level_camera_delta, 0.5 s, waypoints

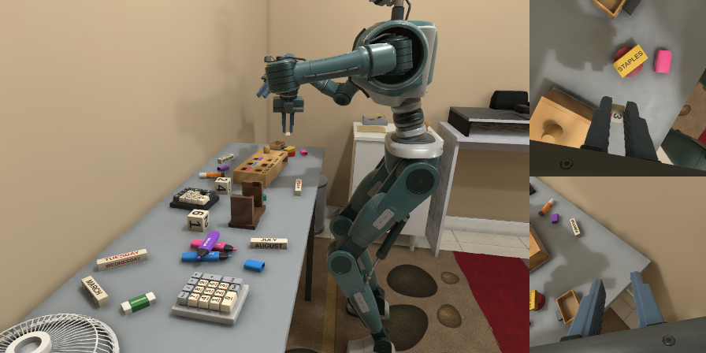R -11 218 1631, -56 64 -52, -68 0 74, 29. L 86 308 1342, 1 99 14, 100 -1 -1, 15. Base. Camera 426, 0 35 94, 100 0 0

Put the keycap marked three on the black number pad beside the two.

R500500500 L500448500500500500495 B500500500
